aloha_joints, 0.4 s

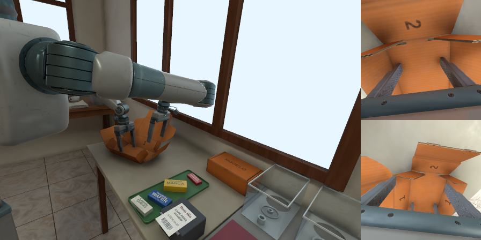R joints 79 32 -96 90 90 -73 -30, 615 -131 125, -9 16 -98, -99 4 10, 128. L joints 82 20 -120 92 84 -48 -18, 573 50 16, -1 -17 -99, 100 -5 0, 100. Torso joints 771. Base. Camera -207 -639 556, 87 38 -31, 42 -91 7
[1.440, 0.354, -2.098, 1.608, 1.464, -0.843, -0.319, 0.78, 1.387, 0.559, -1.680, 1.578, 1.576, -1.280, -0.516, 1.00, 0.771, 0.000, 0.000, 0.000]

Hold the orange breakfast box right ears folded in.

[1.419, 0.350, -2.105, 1.591, 1.449, -0.828, -0.318, 0.78, 1.348, 0.537, -1.678, 1.502, 1.629, -1.294, -0.568, 1.00, 0.770, 0.000, 0.000, 0.000]
